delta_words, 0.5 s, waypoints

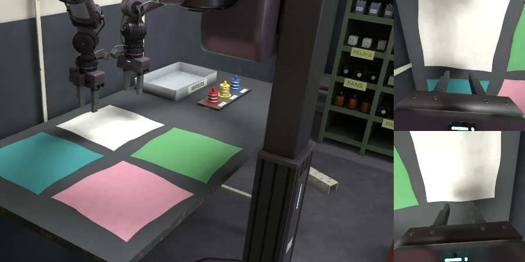R -182 565 1508, 0 100 0, -83 0 55, 46. L -301 565 1330, 0 100 0, 83 0 -55, 46. Base. Camera 671, 3 43 90, 100 -8 0

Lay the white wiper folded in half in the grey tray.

R down 93 away 5 tipaway 0 L right 2 down 92 away 7 tipaway 0 B500500500
